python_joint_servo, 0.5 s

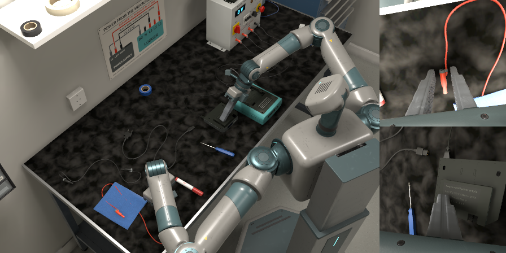R joints 108 10 -106 109 -74 42 -109, 469 176 61, -7 51 -85, 35 -79 -51, 0. L joints 94 123 -88 133 -88 96 -144, 198 589 15, 0 0 -100, -43 90 0, 29. Torso joints 639. Base. Camera -600 790 1501, 59 -25 -77, -42 -91 -3
right.servo_j([1.877, 0.174, -1.849, 1.895, -1.291, 0.725, -1.907])
right.gripper.move(0.000)
left.servo_j([1.649, 2.148, -1.539, 2.327, -1.534, 1.675, -2.515])
left.gripper.move(0.029)
torso.move(0.639)
base.move(0.000, 0.000, 0.000)

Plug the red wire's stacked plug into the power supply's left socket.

right.servo_j([1.870, 0.162, -1.865, 1.893, -1.313, 0.714, -1.894])
left.servo_j([1.648, 2.148, -1.542, 2.325, -1.535, 1.673, -2.517])
left.gripper.move(0.000)
torso.move(0.638)
